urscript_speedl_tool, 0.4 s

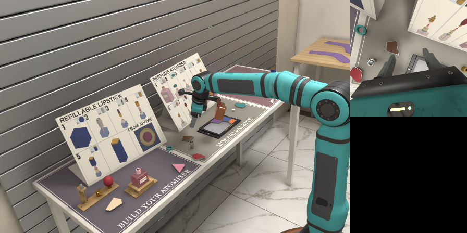R 11 734 1320, -26 93 25, 13 -22 97, 72. Camera 1701, -5 47 88, 100 10 0

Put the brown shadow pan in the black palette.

speedl(in_tool([0.030, -0.081, 0.079, 0.24, 0.11, 0.50]), a=5)
rq_move(89)
